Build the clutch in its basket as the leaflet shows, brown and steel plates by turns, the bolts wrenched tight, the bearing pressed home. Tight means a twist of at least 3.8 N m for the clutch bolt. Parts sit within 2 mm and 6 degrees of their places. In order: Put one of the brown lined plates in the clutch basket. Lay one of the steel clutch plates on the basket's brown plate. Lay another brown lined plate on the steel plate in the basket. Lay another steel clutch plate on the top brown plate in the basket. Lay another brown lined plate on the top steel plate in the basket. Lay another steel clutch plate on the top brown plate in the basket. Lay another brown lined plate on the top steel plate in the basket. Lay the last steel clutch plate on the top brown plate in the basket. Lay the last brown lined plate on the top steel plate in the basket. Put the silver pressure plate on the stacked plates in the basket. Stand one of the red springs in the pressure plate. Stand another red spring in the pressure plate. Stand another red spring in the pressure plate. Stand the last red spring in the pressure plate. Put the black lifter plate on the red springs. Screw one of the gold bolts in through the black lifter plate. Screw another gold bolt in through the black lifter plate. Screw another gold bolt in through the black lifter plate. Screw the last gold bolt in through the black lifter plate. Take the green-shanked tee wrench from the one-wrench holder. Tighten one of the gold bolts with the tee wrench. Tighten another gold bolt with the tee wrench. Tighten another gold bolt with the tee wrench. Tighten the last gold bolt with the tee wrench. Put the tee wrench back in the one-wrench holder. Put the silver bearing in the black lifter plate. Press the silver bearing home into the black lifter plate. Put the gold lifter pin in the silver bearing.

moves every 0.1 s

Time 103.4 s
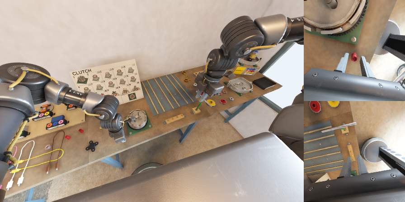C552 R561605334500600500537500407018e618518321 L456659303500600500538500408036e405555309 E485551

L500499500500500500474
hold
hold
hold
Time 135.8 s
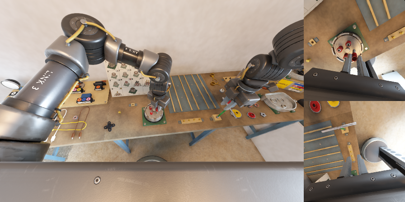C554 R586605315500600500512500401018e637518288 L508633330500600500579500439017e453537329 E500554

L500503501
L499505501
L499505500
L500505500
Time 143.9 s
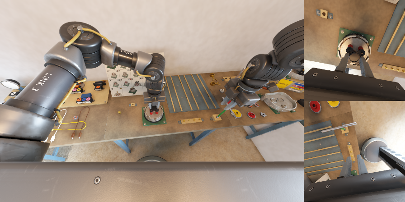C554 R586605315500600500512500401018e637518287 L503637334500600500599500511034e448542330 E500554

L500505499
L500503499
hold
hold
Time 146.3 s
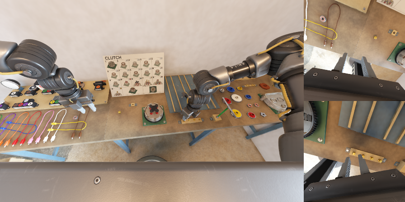C554 R554649322500600500580499559024e604545324 L417617317501600500598499522043e364527295 E500554

L487498498500499501500
L497499500
hold
hold
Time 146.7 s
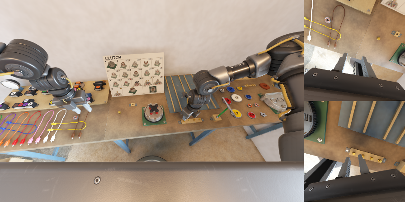C554 R554649322500600500580500559024e604545323 L413617316500600500597500522043e361528291 E500554

R499505499
R499512499
R499516499
R499517500
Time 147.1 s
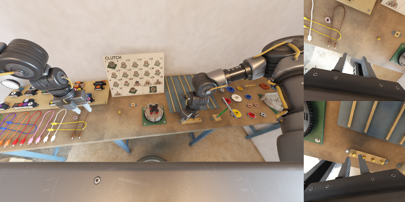C554 R554653322500600500580499559024e603549324 L414617316500600500597500522043e362528292 E500554

R500516500
R500512500500500501476 L500500500
R500507499
R500502500500500500500
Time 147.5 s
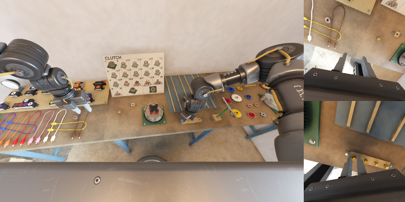C554 R553658322500600500580500559009e603553324 L414617316500600500597500522043e362528292 E500554

hold
R500498500
R500490500
R499478500500499500500
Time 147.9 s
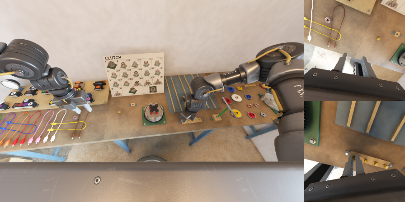C554 R553657322500600500580500560009e603552324 L414617316500600500597500522043e362528292 E500554

R494465501500491500500
R486459502500480500500
R475464504500465500500e477467505
R465473506500451499500e465473509
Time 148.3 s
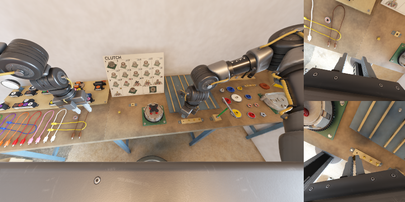C554 R547641323499600501559500580009e599539325 L413617316500600500597500522043e361528292 E500554

R461481507500446499500e460481510
R460484507499445500500e462484508
R462485507500445501500e465486505
R462486507500444501500e464486503
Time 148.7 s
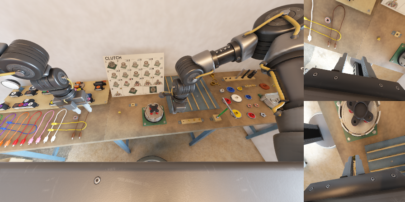C554 R531634326500600500482500598009e582532328 L414617316500600500597500522043e362528292 E500554

R462486507500444500500e462485501
R461486507500445500500e461484499
R462488506500447500500
R467494506500452501500
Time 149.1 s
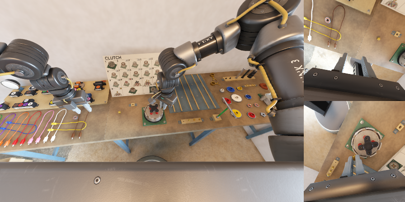C554 R514628329500600500416501554009e566525328 L414617316500600500597500522043e362528292 E500554

R479505504500468501500
R490514502500484500500
R498512501
hold
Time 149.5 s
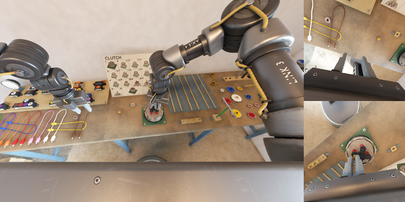C554 R508632330500600499403500526009e559527328 L414617316500600500597500522043e362528292 E500554

R500500499501500501500
R500499499
R500499499500500500500
R501500500
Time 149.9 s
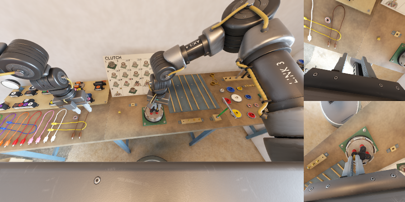C554 R508632330500600500403500526009e559527328 L414617316500600500597500522043e362528292 E500554

hold
R501503500
R501505500
R501505500
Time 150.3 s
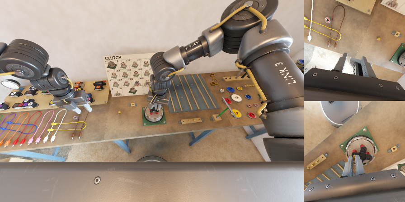C554 R508633330500600500403500526009e559528329 L414617316500600500597500522043e362528292 E500554

R500505500
R500505500
R500506500
R500507500
